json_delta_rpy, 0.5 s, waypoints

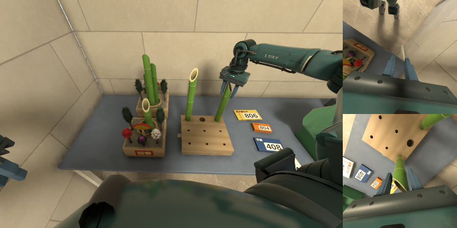R 475 -482 253, 0 0 -100, 90 43 0, 43. L 320 259 345, 0 0 -100, 1 100 0, 24. Base. Head -22 46. Camera 104 -30 636, 64 -26 -72, -38 -93 0

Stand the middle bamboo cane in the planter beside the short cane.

{"right": {"position": {"x": -1.2, "y": -0.4, "z": -0.2}, "grip": 0.31}, "left": {"position": {"x": -0.1, "y": 0.1, "z": 0.0}}, "base": {"forward": 0.0, "left": 0.1, "turn_left": 0.0}}
